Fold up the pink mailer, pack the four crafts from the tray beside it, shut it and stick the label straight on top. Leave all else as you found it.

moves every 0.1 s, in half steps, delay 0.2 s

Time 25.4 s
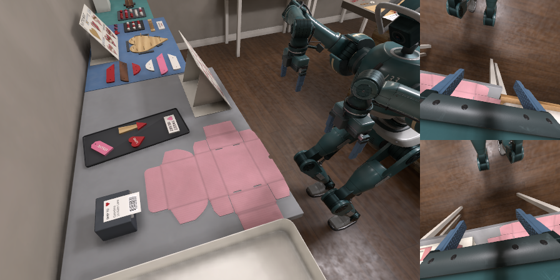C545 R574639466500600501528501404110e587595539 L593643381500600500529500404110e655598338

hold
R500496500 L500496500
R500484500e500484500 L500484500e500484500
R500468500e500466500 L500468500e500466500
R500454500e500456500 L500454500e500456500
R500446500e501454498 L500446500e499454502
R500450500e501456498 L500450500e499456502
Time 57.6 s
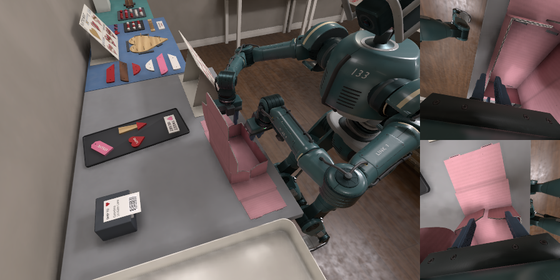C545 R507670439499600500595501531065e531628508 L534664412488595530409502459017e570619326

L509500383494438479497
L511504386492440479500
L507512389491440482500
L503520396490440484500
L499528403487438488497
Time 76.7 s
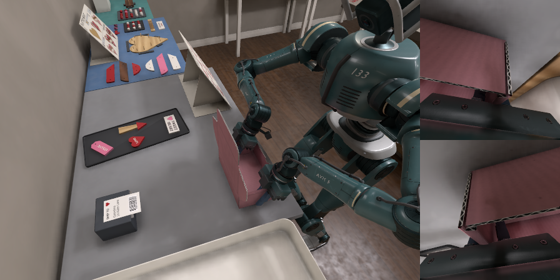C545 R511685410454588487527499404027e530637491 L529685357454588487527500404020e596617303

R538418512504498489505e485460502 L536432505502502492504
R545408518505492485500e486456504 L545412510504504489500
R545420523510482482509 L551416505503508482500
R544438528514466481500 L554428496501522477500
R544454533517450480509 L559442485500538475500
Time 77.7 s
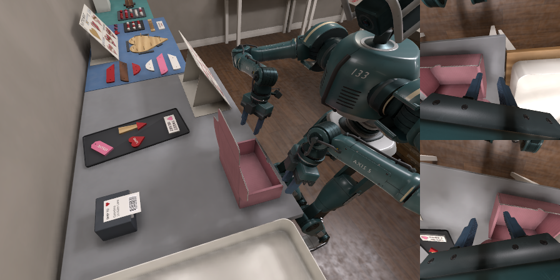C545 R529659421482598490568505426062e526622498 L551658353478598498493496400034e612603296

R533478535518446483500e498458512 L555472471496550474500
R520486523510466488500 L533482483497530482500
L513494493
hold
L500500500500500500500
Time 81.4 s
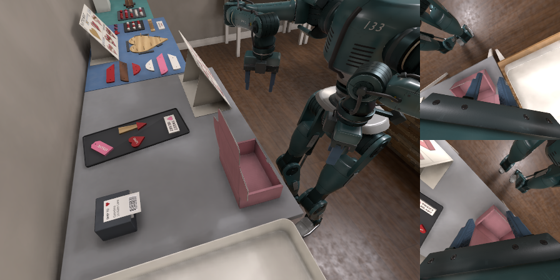C545 R535621430500600500597500476070e518580502 L570619349500600500460500408034e630569303

R500500500 B501468546
B501466548
B501464550
B501462552
B502461554
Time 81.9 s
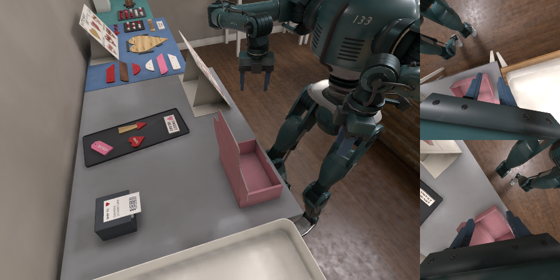C545 R530621430500600500600500493070e502580498 L579619356500600500476500403034e645569320

B502461555
B501461556
B501461556
B501461555
B501462553
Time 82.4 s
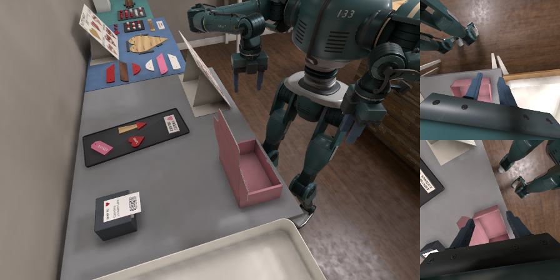C545 R524621430500600500599500513070e484580491 L587619367500600500496500400034e659569345

B501463551
B501465549
B501467546
B501469544
B501471540
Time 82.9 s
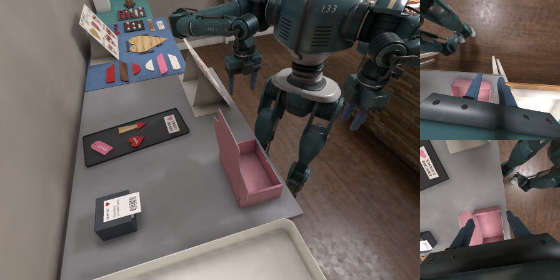C545 R519621429500600500595500532070e468580481 L593619379500600500516500401034e668569372

B501474536
B500478532
B500481528
B500484523
B500487517
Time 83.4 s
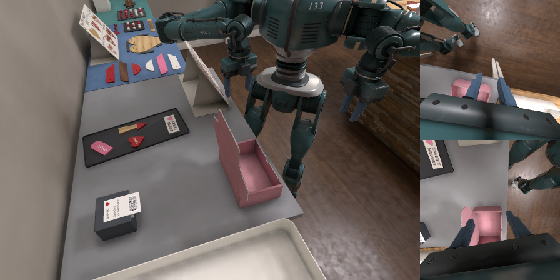C545 R516621427500600500589500545070e457580471 L596619388500600500529500404034e671569392

B500491512
B500495507
hold
hold
hold
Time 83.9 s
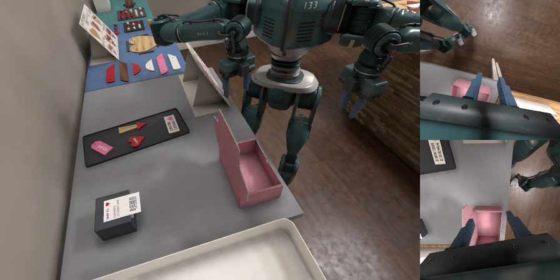C545 R515621426500600500587500549070e453580466 L596619391500600500534500406034e672569400

hold
Re500494500
Re494468505
Re496446507
Re495442509
Re503444505
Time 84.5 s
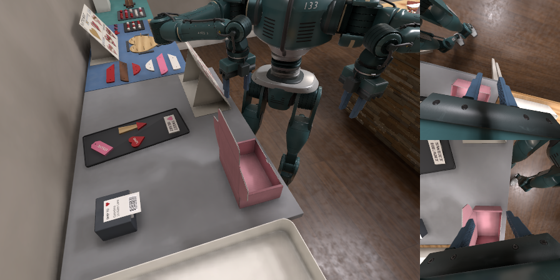C545 R515621426500600500587500549070e453577466 L596619391500600500534500406034e672569400

Re505442506
Re507450504
hold
hold
hold
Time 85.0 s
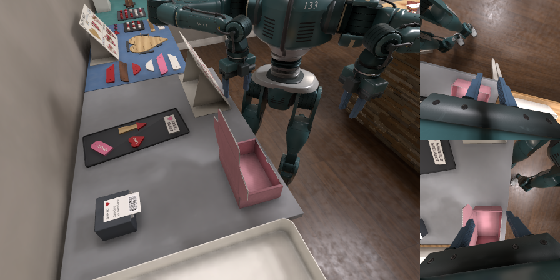C545 R515621426500600500587500549070e453562468 L596619391500600500534500406034e672569400

R456526513494506498500
R414552526487512494500
R395564534485516493500
R397564533485516493500e458536627
R401564530485514493500
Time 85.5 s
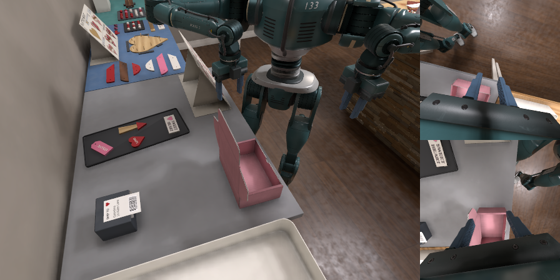C545 R507627429502600495589500545070e447566478 L597619391500600500534500406034e672569400

R402562532485514495500
R401562536487514496500
R402562538489512495503
R403564541491508495500
R406564546490506497500
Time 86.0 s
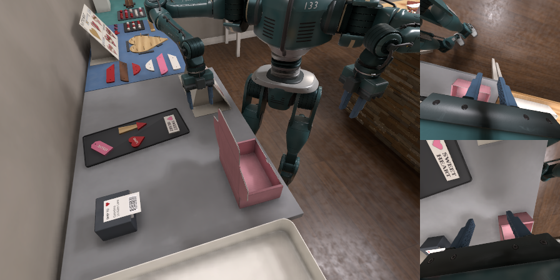C545 R480643438506598482594500533070e441576512 L596619391500600500534500406034e672569400

R410564553494502498500
R412566560498498499500
R416564560
R424558556497496501500
R451538537
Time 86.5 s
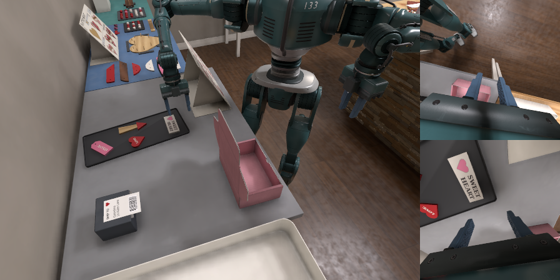C545 R455661451508597476595499530073e445579533 L596619391500600500534500406034e672569400

R480514517
R497502503
hold
R501500498
hold
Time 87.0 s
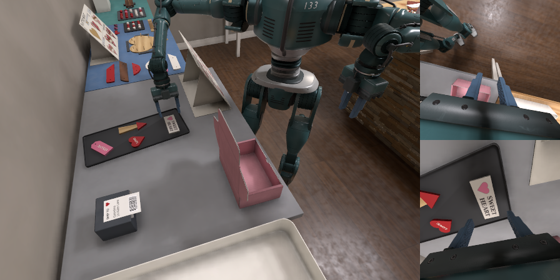C545 R444669460508596475595500531073e446578538 L596619391500600500534500406034e672569400

hold
hold
hold
R501500498
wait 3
R497540501
R495578503
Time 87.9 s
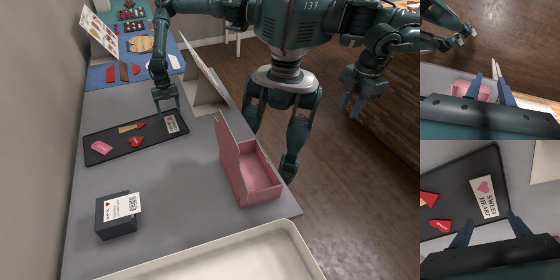C545 R444669459508596475595500532073e446579537 L596619391500600500534500406034e672569400

R497584503
R497564501e489512463
R500534500
hold
R500502500500500500495
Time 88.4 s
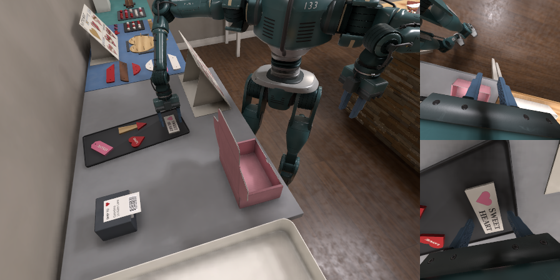C545 R443685460508597475595500532073e444582529 L596619391500600500534500406034e672569400

hold
R502502501502500501495
hold
R500502500500500500495
hold
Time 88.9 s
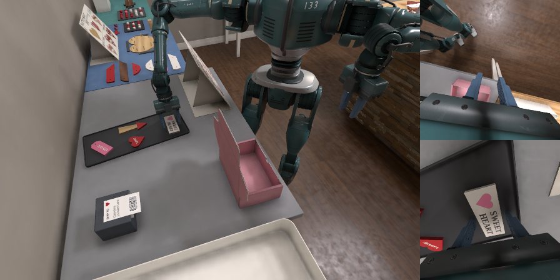C545 R443686460508597475595500532064e443582528 L596619391500600500534500406034e672569400

R500502500500500500495
hold
R500502500501500498495
hold
R500502500500500500495
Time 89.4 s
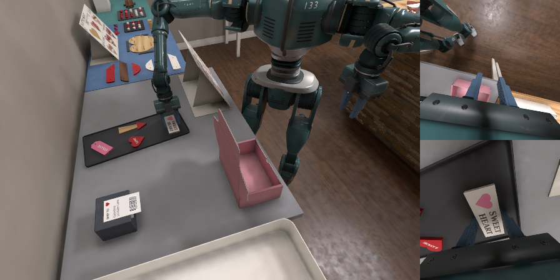C545 R443686460508597475595500532054e443582528 L596619391500600500534500406034e672569400

hold
R500502500500500500495
hold
hold
R507458498
R518418491501502498500
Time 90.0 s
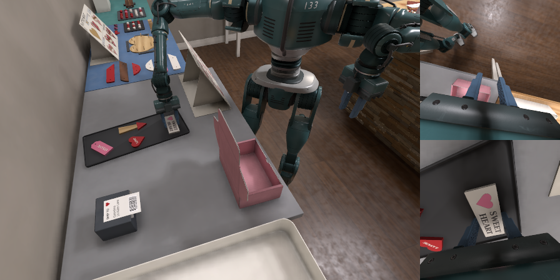C545 R443686460508597475595500532049e443582528 L596619391500600500534500406034e672569400

R551416472500506500504
R588442452500508500500
R609460440500510500500
R617470442500510500500
R622474452500508500500e485508420
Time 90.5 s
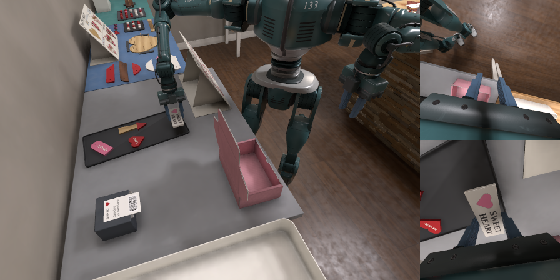C545 R454671454507597475596500528049e444580532 L596619391500600500534500406034e672569400

R626476460500506500500e487506408
R628478467500504500500
R630482474500504500500
R629484471
R623486461
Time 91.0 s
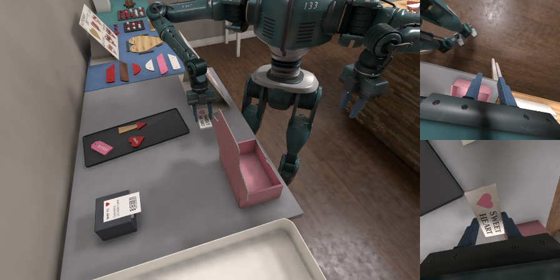C545 R486664441505597475598501522049e441582510 L596619391500600500534500406034e672570400

R603488432
R579490403e553510370
R556494381e557498386
R540496372
R533498368
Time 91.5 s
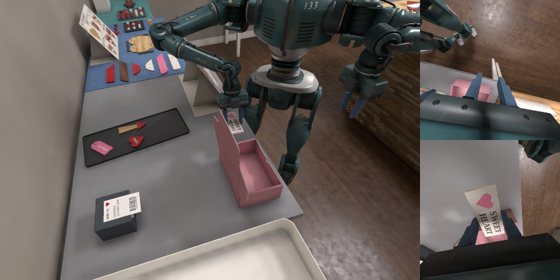C545 R516661426505597475598500521049e449589475 L596619391500600500534500406034e672569400

R529502373
R520536403
R508572440e541536471
R496598472e529546488
R490600491e521550500
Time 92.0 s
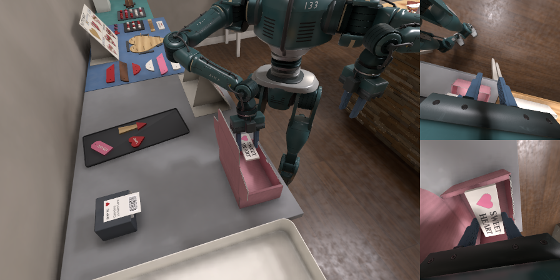C545 R525663394505597475598500521049e465591454 L597619391500600500534500406034e672569400

R492582500e515544505
R495556503e511530504
R496530501
hold
R497502501
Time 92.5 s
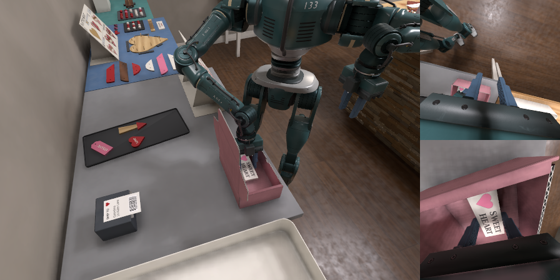C545 R524685391505597475598500521049e472602452 L596619391500600500534500406034e672569400

hold
hold
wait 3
R497500501
hold
R500500500
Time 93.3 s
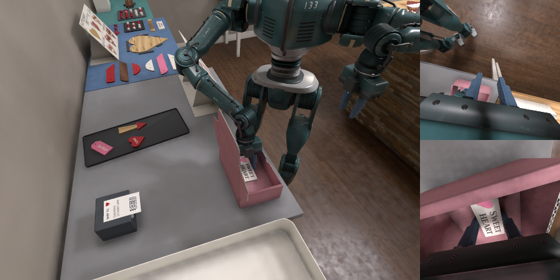C545 R524686391505597475598500521049e472603453 L596619391500600500534500406034e672569400

hold
R500500500500500500510
R500498500
hold
hold
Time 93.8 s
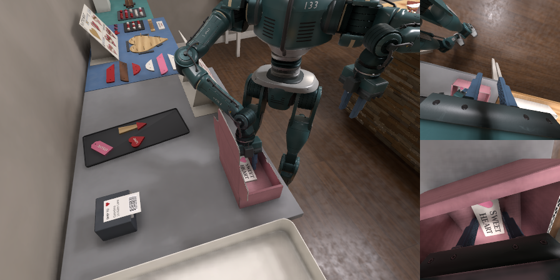C545 R524686391505597475598500521058e471603453 L596619391500600500534500406034e672569400

R502482501500500500504
R504450501
R507418504
R508400509e480444496
R499408535500500500509
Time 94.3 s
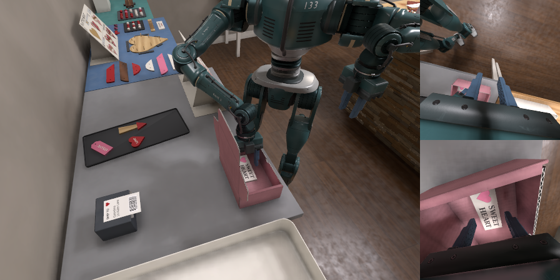C545 R524679391505596474598500521063e470600453 L596619391500600500534500406034e672569400

R481436580502498501500
R466462615502496501509
R457476629500496500500
R447486628500498500504
R431492621e433478619
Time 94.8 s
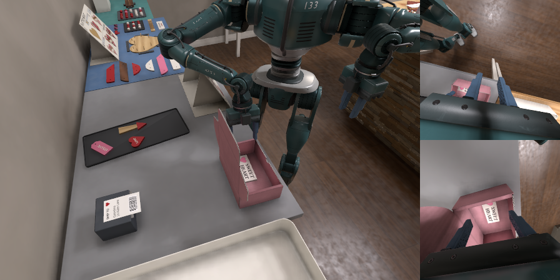C545 R520660409506596474597500523081e458589461 L596619391500600500534500406034e672569400

R411496604503502499500
R391498585503504499500
R378504567503508499500
R370508547502514501500
R364512525502518501500
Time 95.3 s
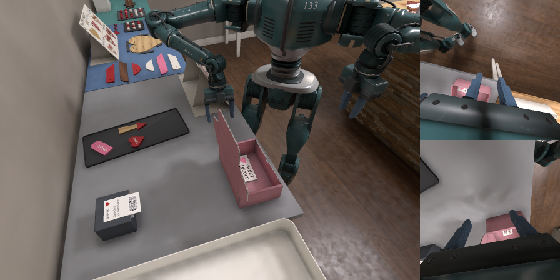C545 R498658436506596474598500521085e442584495 L596619391500600500534500406034e672570400

R362514507500520500500
R361518494500522500500
R361520488500524500500e502490515
R361518484500526500500
R361516484499526502500
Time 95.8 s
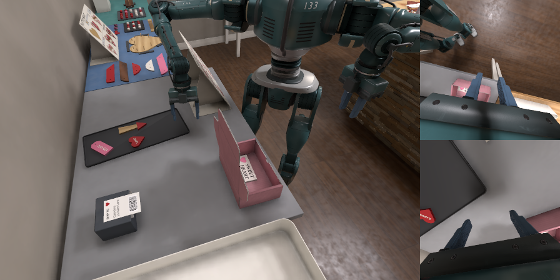C545 R461662440501597474600500504085e442581521 L596619391500600500534500406034e672569400

R362518484500524500500
R362520484500524500500
R363518482499526502500
R367518483499524502500
R397512487499518502500
